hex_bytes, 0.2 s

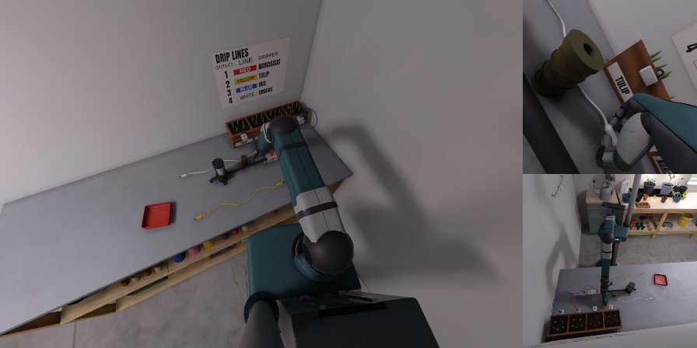R -21 885 705, 22 96 17, -58 -1 81, 7, tips 17 31 106, 18 62 107, 7 44 74. Base. Camera 1742, 0 85 52, 100 0 0

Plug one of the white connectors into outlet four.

800800800800800800F5A7FF80D7FF8067E0809800800800800800800
